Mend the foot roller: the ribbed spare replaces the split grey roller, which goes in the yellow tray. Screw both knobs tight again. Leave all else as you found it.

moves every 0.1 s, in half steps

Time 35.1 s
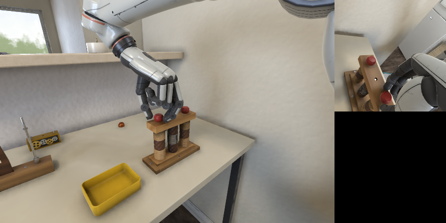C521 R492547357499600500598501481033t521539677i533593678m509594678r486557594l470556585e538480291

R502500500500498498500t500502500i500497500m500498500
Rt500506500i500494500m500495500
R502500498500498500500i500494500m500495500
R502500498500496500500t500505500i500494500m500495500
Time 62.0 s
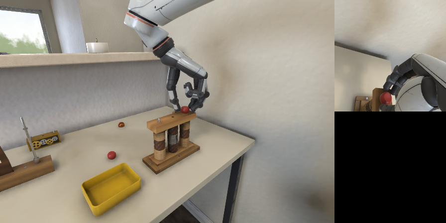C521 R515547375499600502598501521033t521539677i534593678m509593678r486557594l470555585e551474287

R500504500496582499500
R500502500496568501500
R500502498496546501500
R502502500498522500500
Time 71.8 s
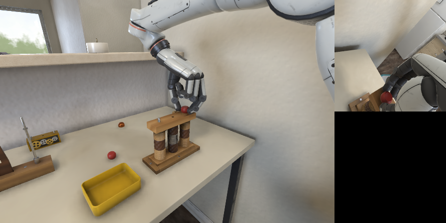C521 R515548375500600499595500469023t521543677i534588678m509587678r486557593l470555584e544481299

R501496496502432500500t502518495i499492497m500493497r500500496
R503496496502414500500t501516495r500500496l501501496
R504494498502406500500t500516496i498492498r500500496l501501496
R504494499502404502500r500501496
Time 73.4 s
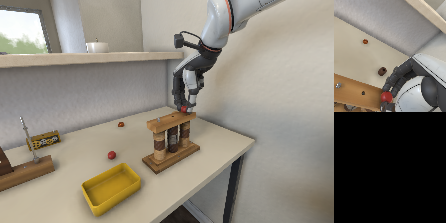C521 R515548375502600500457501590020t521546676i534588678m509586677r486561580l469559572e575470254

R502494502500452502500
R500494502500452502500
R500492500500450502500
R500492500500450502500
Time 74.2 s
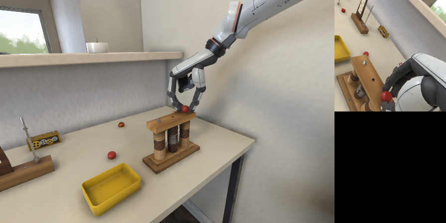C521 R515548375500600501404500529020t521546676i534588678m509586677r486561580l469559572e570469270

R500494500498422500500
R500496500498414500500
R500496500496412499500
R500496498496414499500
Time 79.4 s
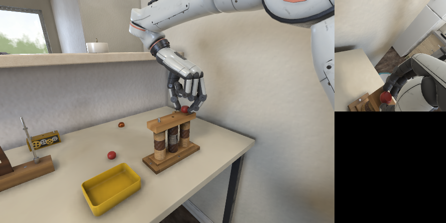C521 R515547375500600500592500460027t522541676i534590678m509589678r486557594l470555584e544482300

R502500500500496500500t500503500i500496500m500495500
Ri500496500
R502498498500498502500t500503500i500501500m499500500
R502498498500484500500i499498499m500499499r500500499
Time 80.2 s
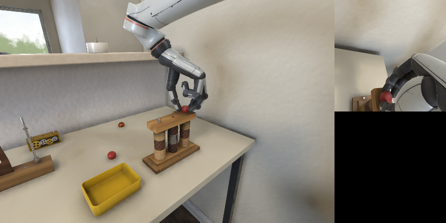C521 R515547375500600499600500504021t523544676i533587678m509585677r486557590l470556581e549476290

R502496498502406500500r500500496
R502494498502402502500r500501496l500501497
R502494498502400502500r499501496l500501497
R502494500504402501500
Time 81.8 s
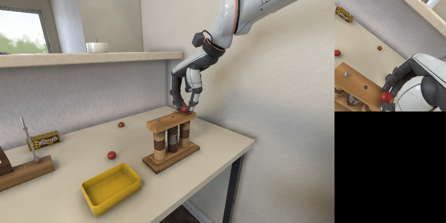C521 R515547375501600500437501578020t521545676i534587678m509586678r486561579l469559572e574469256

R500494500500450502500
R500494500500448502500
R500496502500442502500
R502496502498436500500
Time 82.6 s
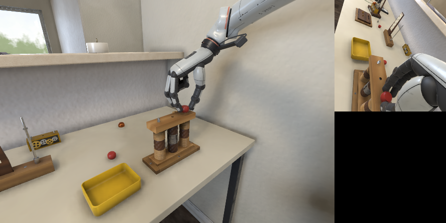C521 R515547375500600502402500483020t521545676i534587678m509586678r486561579l469559572e567471282

R502498498498412498500
R502498498496416499500
R500498498496432499500
R499498496496456497500
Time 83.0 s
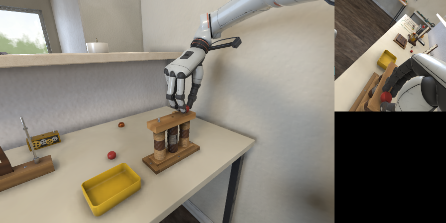C521 R515547376498600502426500432020t521545676i534587678m509586678r486561579l469559572e562477299

R501498496496480497500
hold
Rt501513496i498493497m499493497
Rt501510498i499494498m499494498
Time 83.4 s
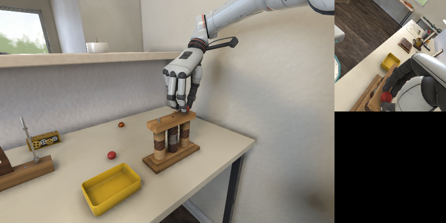C521 R515547375500600501430500429020t521545676i534587678m509586678r486561579l469559572e561478302

R499496496t501506499i499497499m500497499
Rt500501500i500499500m501500500
R502496498500512500500t500500499i500501501m501501500
R504496498500532500500t500500499i500502500m500502500
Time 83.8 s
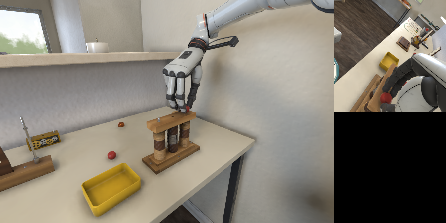C521 R515547375500600500427500432023t520542676i534587679m509587678r486561579l469559572e561478302

R503496496500554500500t501499500i500502500m500502500
R501498496500574500500t501498500i500503499m500502499
R501498496500586502500t501496501i500506500m500506500r500499502l500499502
R501496496502588502500m500505500r500497509l501497507
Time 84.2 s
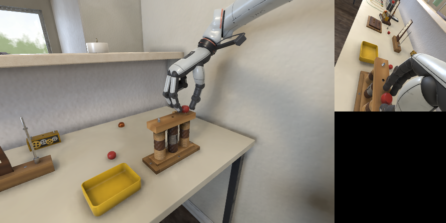C521 R515547375501600498401501485032t521539677i534593678m509592678r486560580l469558573e566473288

R504496498504588501500t500498500i500503500r500498506l501498505
R502496498504580501500t500501500r500496506l501498508
R502496498504572501500t500501500r500497505
R500498498504568501500l501499505
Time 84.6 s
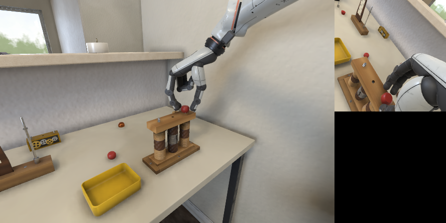C521 R515546375500600498409501542033t521539677i534594678m509594678r486556590l469556582e570469269

R500498498504562501500r500500503
R502498500504556499500r500501502l501500502
R502498500502552500500i500499500r500501502
R500498498502548500500r500501502l500500501
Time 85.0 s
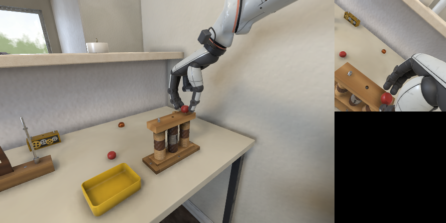C521 R515547375499600499435501576033t521539677i534594678m509594678r486557592l470555584e573469257

R500500498502548498500
R500500500502548498500
R500498500502548500500
R500498500502548500500
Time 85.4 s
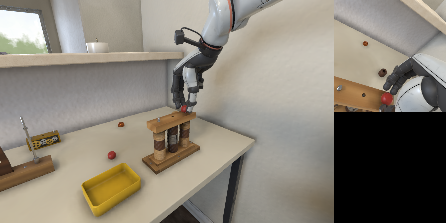C521 R515546375499600499466500594033t521539677i534593678m509594678r486557593l470555585e576470253

R502500500502550498500
R502500500502554498500
R500498500500556498500
R500500502500558498500
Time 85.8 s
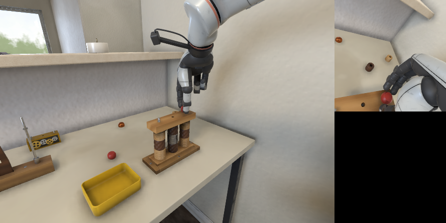C521 R515546375499600499507501600033t521539677i534593678m509594678r486557593l470555585e576470256

R500500502500570498500
R500500502500586498500
R500500502499596496500
R500502502498598496500
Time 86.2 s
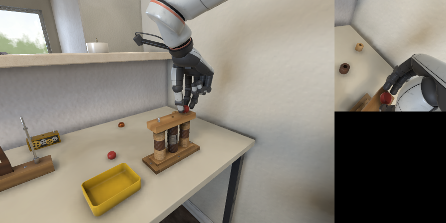C521 R515546375499600501566500575033t521539677i534593678m509594678r486557593l470555585e568469267

R500502500498598498500
R500502500498598498500
R500502500496598499500
R502504502496594499500
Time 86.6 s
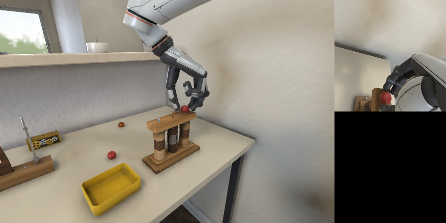C521 R515546375499600501598500519033t521539677i534593678m509594678r486557593l470555585e552474285

R502504500496588499500
R502502498496574501500
R502502500498556500500
R502502500498532500500
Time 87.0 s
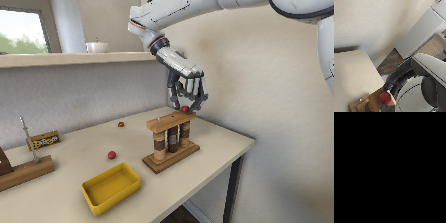C521 R515546375500600501592500462033t521539677i534593678m509594678r486557593l470555585e544481299

hold
hold
hold
Rt500503500i500497500m500497500
R502500500500498500500t500506500i500495500m500495500
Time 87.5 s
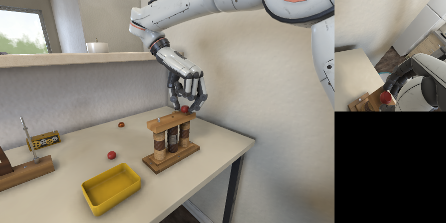C521 R515547375500600500592500460032t521540677i534593678m509593678r486557593l470555585e544482300

R502500498500496500500i500495500m500495500
Rt500505500i500495500m500495500
R502498498500498500500t500499500i500499500m500495500
R502500500500494500500m500495500
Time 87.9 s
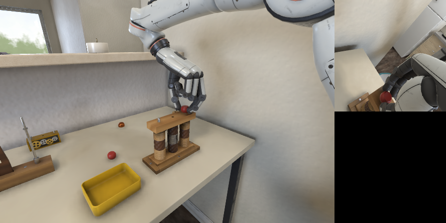C521 R515547375500600500592500462023t521543677i534589679m509587678r486557593l470555585e544481300

R502500498500476500500t500503499i499498499m500500499
R501498496500456500500t501510498i499495499m500498499r499500499l500500499
R501496496502432500500t501516496i499492498m499496498r500500496l501501496
R504496498502414500500t501520495i498489497m499492497
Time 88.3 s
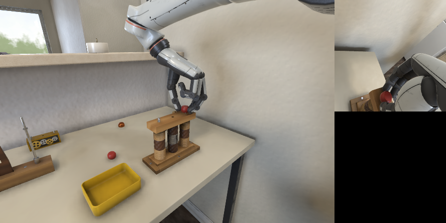C521 R515547375500600499600500493021t522545677i534588678m509585678r486557592l470556583e547477293

R504494498502406500500r500500496l501501496
R504494499502404502500t501518495i498489497r500500496l501501496
R504494499502402502500r500500496
R504494499504402501500r500501496l500501497
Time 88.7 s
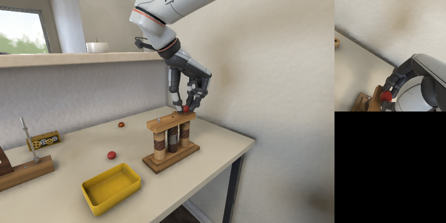C521 R515547375501600498579501561019t522546677i534588678m508584677r486557586l470557578e561470275

R502494500504400501500r500501496l500501497
R502494500502402502500
R502494500502412502500r499501497l500501497
R502494498504430503500
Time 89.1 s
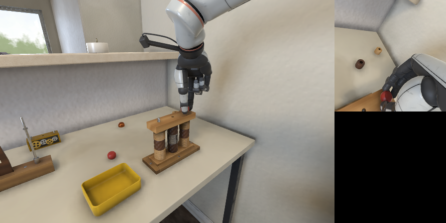C521 R515548375501600498518501598019t521546677i534588679m508585677r486558582l470558575e574469260

R502494498504440503500r499502498l500501498
R502494500502444502500
R502494500500446502500
R502496500500450502500t501517495r500502498
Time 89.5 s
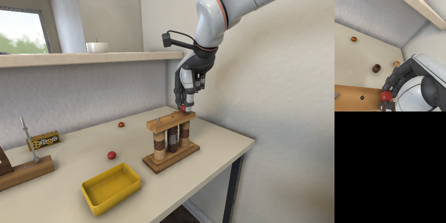C521 R515547375501600499474501597019t521546677i534588679m508585677r486560580l469559573e576470254

R500496500502454502500
R500496500500454502500
R502498500500452502500
R502498500500450502500
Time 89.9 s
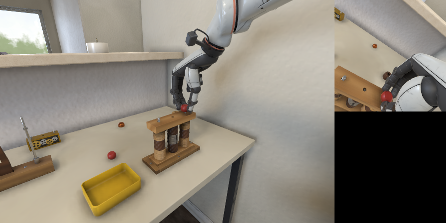C521 R515547375501600500442501581018t520546677i534588678m508584677r486561579l469559572e574470255

R500498502500450502500
R500500502500450502500
R500500500500446502500
R500500500498438500500
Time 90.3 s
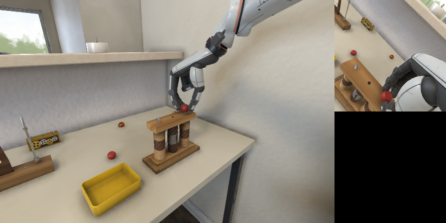C521 R515547375500600501415499552018t520546677i534587678m508584677r486561579l469559572e571469262

R500500500498434500500
R500502500498428500500
R500502500498420500500
R498502500498416498500
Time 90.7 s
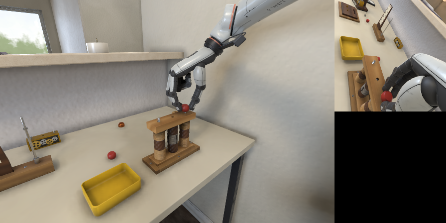C521 R515547375499600502400499499018t520546677i534587678m508584677r486561579l469559572e568470279

R498502498498414498500
R500502498496414499500
R499502496496424497500
R499502496496440497500
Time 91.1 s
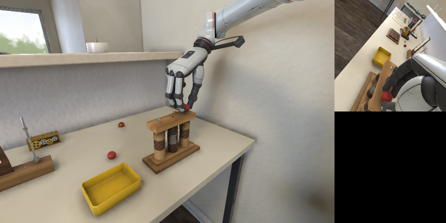C521 R515547375499600502420500441018t520546677i534587678m508584677r486561579l469559572e563476298

R499500496496466497500
hold
R499500496498498498500
hold
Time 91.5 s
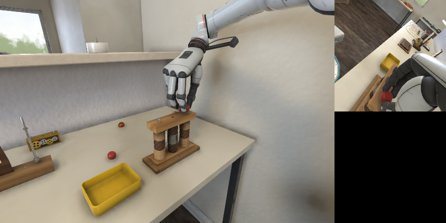C521 R515547375499600500430500429018t520546677i534587678m508584677r486561579l469559572e561479303

hold
hold
R501498496500500498500
Rt503517495i498489496m500495498
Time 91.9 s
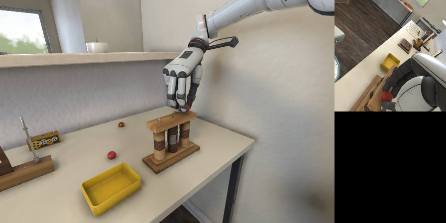C521 R515547375499600500430499429018t520546677i534587678m508584677r486561579l469559572e561479303

R501496496
R501492496
hold
hold
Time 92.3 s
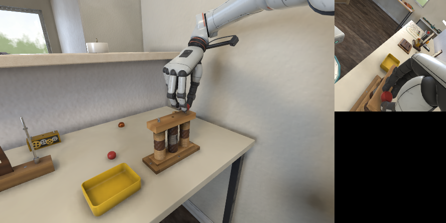C521 R515546375499600500430500429018t521546677i534587678m508584677r486561579l469559572e561479303

hold
Rt502510497i498494498m500497499
Rt500502500i500499500m500499500
Rt500499500i500501500m500501500
Rt500499500i500501500m500502500
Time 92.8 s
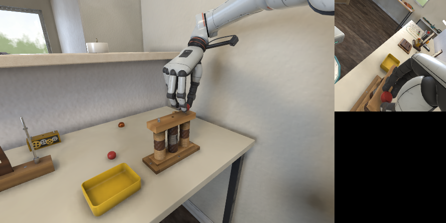C521 R515546375499600500430500429022t520544677i535588678m508585677r486561579l469559572e561479303

R502498498t500499500i500502500m500503500
Rt500498500i500503500m500503500
Rt501495500i500506500m500507500r500498503l501498503
Ri499504499r500498505l501496504
